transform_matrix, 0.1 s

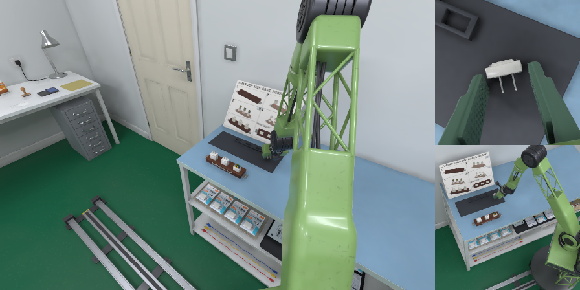R 748 -210 817, 50 -7 -86, -14 -99 0, 43. Head -9 39. Camera 25 181 1525, 77 -12 -63, -16 -99 0
matrix: 0.856 -0.141 0.497 0.748 -0.122 -0.990 -0.072 -0.210 0.503 0.001 -0.865 0.817; gripper: 0.043
head: -0.161 0.679

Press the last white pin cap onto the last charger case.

matrix: 0.855 -0.141 0.499 0.750 -0.122 -0.990 -0.072 -0.210 0.505 0.001 -0.863 0.814
